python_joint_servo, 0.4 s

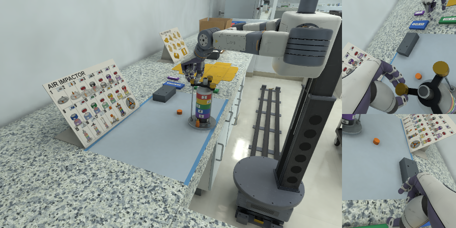R joints 76 48 -89 107 70 -48 15, 540 -109 114, 0 0 -100, 66 75 0, 37, tips 15 11 125, 15 82 125, 6 44 74, -10 40 66, -21 39 60. L joints 117 72 -117 112 101 -49 -7, 512 281 230, 0 0 -100, -73 68 0, 21, tips 15 -29 124, 24 -65 125, 6 -65 125, -10 -42 56, -22 -41 51. Torso joints 699. Base. Camera 390 1184 567, 21 -84 -49, -97 -24 0
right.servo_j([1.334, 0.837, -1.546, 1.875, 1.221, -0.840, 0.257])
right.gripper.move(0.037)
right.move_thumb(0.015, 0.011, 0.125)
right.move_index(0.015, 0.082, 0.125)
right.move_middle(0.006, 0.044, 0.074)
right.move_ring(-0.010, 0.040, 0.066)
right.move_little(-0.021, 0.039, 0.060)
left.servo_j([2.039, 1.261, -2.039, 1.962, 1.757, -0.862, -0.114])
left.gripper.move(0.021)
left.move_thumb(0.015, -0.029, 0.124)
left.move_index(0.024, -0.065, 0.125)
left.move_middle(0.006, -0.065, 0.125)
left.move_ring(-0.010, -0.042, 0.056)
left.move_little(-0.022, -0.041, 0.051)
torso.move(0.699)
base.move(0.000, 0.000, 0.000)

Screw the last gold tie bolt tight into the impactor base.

right.servo_j([1.335, 0.838, -1.546, 1.876, 1.222, -0.841, 0.257])
right.move_ring(-0.010, 0.040, 0.065)
right.move_little(-0.022, 0.039, 0.059)
left.servo_j([1.762, 1.126, -1.748, 1.641, 2.218, -1.239, -1.116])
left.gripper.move(0.006)
left.move_thumb(0.016, -0.046, 0.119)
left.move_index(0.023, -0.057, 0.124)
left.move_middle(0.006, -0.058, 0.122)
left.move_ring(-0.010, -0.043, 0.056)
left.move_little(-0.021, -0.041, 0.051)
